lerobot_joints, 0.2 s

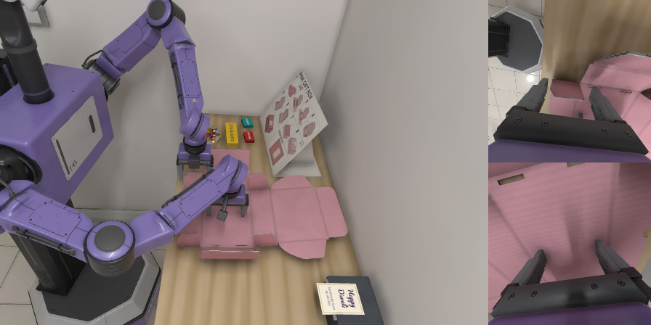R joints 80 15 96 76 -62 -101 -11, 538 14 17, -3 17 -99, -98 -20 0, 94. L joints 139 20 40 117 -37 -60 0, 418 99 55, 1 0 -100, 98 19 1, 80. Torso joints 628. Base. Camera 623 -639 840, -5 73 -68, 98 16 10
{"right_j1.pos": 80.4, "right_j2.pos": 15.4, "right_j3.pos": 96.2, "right_j4.pos": 75.9, "right_j5.pos": -62.0, "right_j6.pos": -101.1, "right_j7.pos": -10.5, "right_grip.pos": 100, "left_j1.pos": 138.8, "left_j2.pos": 20.1, "left_j3.pos": 39.6, "left_j4.pos": 117.0, "left_j5.pos": -36.8, "left_j6.pos": -60.0, "left_j7.pos": -0.4, "left_grip.pos": 85, "t1.pos": 628.4, "forward.pos": 0.0, "left.pos": 0.0, "turn_left.pos": 0.0}

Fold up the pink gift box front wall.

{"right_j1.pos": 79.6, "right_j2.pos": 15.3, "right_j3.pos": 96.1, "right_j4.pos": 75.5, "right_j5.pos": -63.0, "right_j6.pos": -100.1, "right_j7.pos": -11.0, "right_grip.pos": 100, "left_j1.pos": 136.9, "left_j2.pos": 19.7, "left_j3.pos": 39.1, "left_j4.pos": 115.1, "left_j5.pos": -37.6, "left_j6.pos": -59.5, "left_j7.pos": -1.5, "left_grip.pos": 85, "t1.pos": 627.8, "forward.pos": -0.1, "left.pos": 0.0, "turn_left.pos": 0.0}
